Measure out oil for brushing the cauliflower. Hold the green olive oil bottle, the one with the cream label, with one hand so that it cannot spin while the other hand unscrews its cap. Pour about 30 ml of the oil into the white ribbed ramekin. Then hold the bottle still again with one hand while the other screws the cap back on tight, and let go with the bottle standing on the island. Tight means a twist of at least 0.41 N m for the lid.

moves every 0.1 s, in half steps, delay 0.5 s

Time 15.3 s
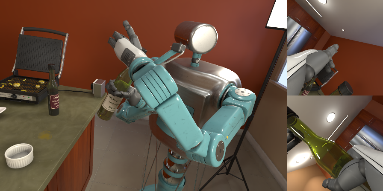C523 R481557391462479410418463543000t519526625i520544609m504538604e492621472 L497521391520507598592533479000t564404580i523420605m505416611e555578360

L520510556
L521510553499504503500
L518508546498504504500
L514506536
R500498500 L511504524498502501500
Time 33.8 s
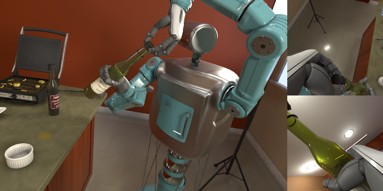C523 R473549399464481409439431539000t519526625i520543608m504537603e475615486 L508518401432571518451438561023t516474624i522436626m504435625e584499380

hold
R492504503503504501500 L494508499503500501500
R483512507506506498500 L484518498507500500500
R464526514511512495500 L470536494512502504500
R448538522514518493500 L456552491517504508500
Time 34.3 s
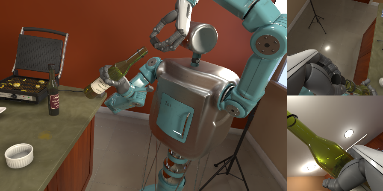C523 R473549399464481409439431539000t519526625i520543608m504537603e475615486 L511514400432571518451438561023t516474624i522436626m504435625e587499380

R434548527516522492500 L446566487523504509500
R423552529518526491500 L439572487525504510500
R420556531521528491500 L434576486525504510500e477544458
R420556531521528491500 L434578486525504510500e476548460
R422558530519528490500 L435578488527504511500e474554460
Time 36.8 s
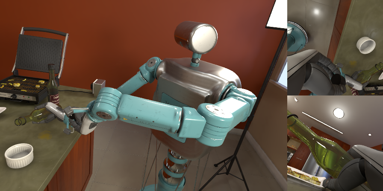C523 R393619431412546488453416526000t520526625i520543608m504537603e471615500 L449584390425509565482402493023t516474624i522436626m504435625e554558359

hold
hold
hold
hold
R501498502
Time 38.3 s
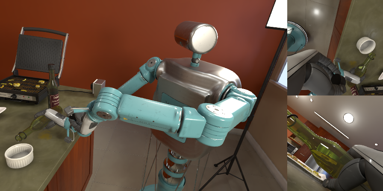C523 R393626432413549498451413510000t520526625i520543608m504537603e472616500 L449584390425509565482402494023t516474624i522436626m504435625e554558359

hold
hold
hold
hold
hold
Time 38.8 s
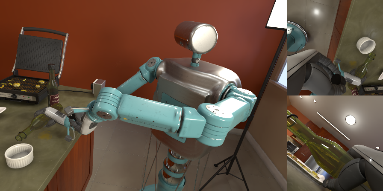C523 R393624432413550500450413506000t520526625i520543608m504537603e470615501 L449584390425509565482402494023t516474624i522436626m504435625e554558359

R503496501502500499500
hold
hold
R500496500
hold
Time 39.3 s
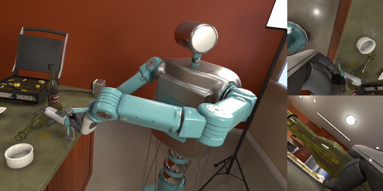C523 R393624432413550500450413506000t520526625i520543608m504537603e470615501 L449584390425509565482402494023t516474624i522436626m504435625e554558359

hold
hold
hold
hold
R502496499502500499500
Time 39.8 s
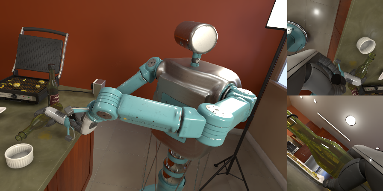C523 R393623432413550500451413506000t520526625i520543608m504537603e470615501 L449584390425509565482402494023t516474624i522436626m504435625e554558359

R503496501503500498500 Li498522491m501511495
hold
hold
R500498500
hold
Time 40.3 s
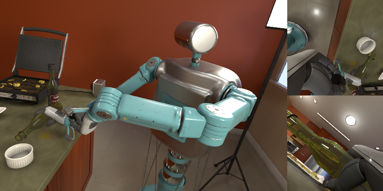C523 R393623432413550500451413506000t520526625i520543608m504537603e470615501 L449584390425509565482402494023t516474624i522436626m504435625e554558359

hold
hold
hold
R502494499
R502494499502500499500 Lt501469489i500521492
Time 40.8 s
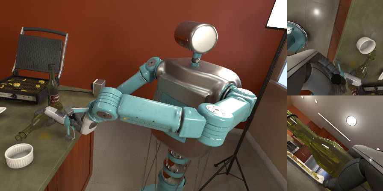C523 R393623432413550501450413505000t520526625i520543608m504537603e470615501 L449584390425509565482402494024t516474624i520436625m504435625e554558359

hold
hold
hold
hold
R501496502502500499500
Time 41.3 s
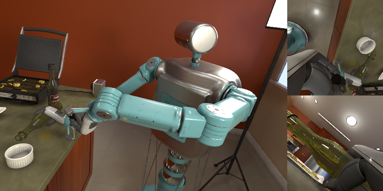C523 R393623432413550501450413504000t520526625i520543608m504537603e470614501 L449584390425509565482402494024t516474624i520436625m504435625e554558359

R501494502
hold
R502496499502500499500
hold
hold
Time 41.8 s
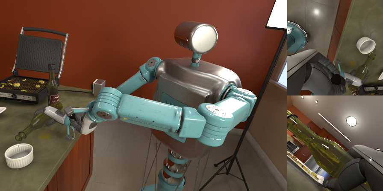C523 R393623432413550501450413504000t520526625i520543608m504537603e470614501 L449584390425509565482402494024t515474624i520436625m504435625e554558359

Lm501510497
hold
hold
hold
R500496500
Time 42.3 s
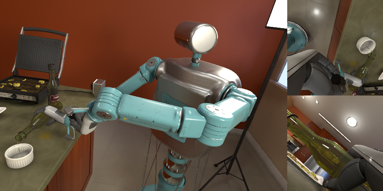C523 R393622432413550502450413503000t520526625i520543608m504537603e470614501 L449584390425509565482402494024t515474624i520436625m504435625e554558359

R500496500502500499500
hold
hold
R503496501501500497500
hold
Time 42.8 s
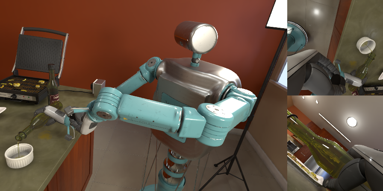C523 R393622432413550502450413503000t520526625i520543608m504537603e470614501 L449584390425509565482402494024t515474624i520436625m504435625e554558359

hold
hold
R500498500
hold
hold
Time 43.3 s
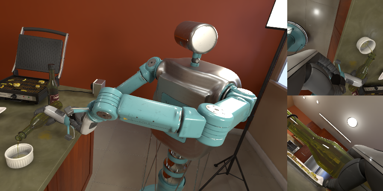C523 R393622432413550502450413502000t520526625i520543608m504537603e469614501 L449584390425509565482402494024t515474624i520436625m504435625e554558359

hold
hold
hold
hold
hold
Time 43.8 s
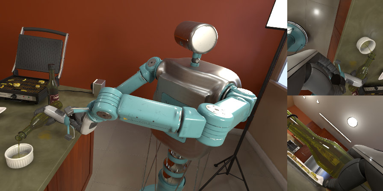C523 R393622432413550502450413502000t520526625i520543608m504537603e469614501 L449584390425509565482402494024t515474624i520436625m504435625e554558359

hold
hold
hold
hold
R501500502499500498500
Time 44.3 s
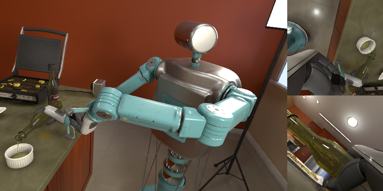C523 R393622432413550502450413502000t520526625i520543608m504537603e469614501 L449584390425509565482402494024t515474624i520436625m504435625e554558359

R502508499493500500500
R502518499484500501500
R501518497479500502500
R501510497478500500500
R501498497483500499500
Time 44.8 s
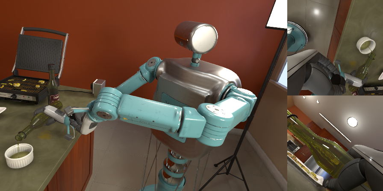C523 R393622432413550502450413502000t520526625i520543608m504537603e469614501 L449584390425509565482402494024t515474624i520436625m504435625e554558359

R501492497488500500500
R502492499494500499500
hold
hold
hold
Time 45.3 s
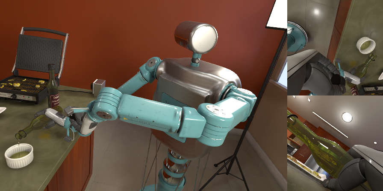C523 R393625432413549495451414515000t520526625i520543608m504537603e471616500 L449584390425509565482402494024t515474624i520436625m504435625e554558359

hold
hold
hold
hold
hold
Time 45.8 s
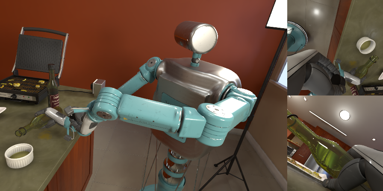C523 R393624431413548493451415519000t520526625i520543608m504537603e472616499 L449584390425509565482402494024t515474624i520436625m504435625e554558359

hold
hold
Lt503469489i500521492m500511495
hold
hold
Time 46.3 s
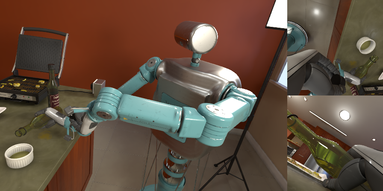C523 R393625431413548493451415519000t520526625i520543608m504537603e472616499 L449584390425509565482402494024t515474624i520436625m504435625e554558359

hold
R500500500502500499500
R501504502506500498500
R501506502509500499500
R501504502511500498500
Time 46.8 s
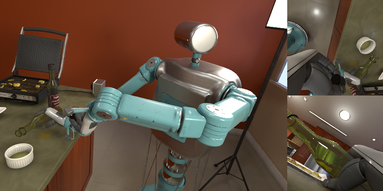C523 R393624431413548493451415519000t520526625i520543608m504537603e472616499 L449584390425509565482402494024t515474624i521436625m504435625e554558359

R501500502512500497500
R501492502512500497500
R501486502512500500500
R501484502511500498500
R503484501511500498500
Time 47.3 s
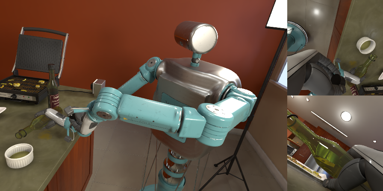C523 R393626432413548495451414515000t520526625i520543608m504537603e472616499 L449584390425509565482402494023t515474624i521436625m504435625e554558359

R503486501508500497500
R500488500506500498500
R500490500504500499500
R500492500504500499500
hold
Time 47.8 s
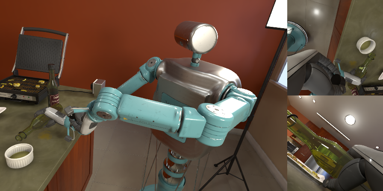C523 R393624432413550500450413506000t520526625i520543608m504537603e471615500 L449584390425509565482402494023t515474624i521436625m504435625e554558359

hold
hold
hold
hold
hold
